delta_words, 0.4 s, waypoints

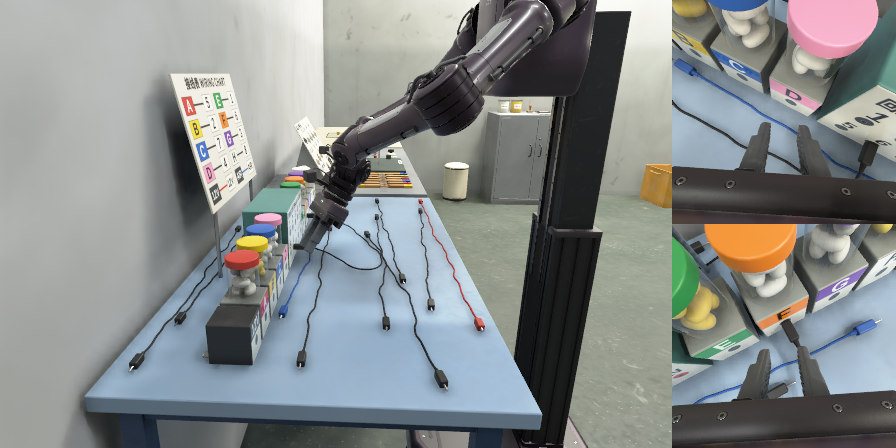R -47 384 1372, -49 84 24, 45 1 89, 28. L -68 381 1000, -51 84 -18, -34 -1 94, 28. Base. Camera 462, 0 31 95, 100 0 0

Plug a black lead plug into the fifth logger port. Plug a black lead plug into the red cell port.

R right 8 near 28 cw 25 L right 3 down 2 near 117 ccw 26 B500500500
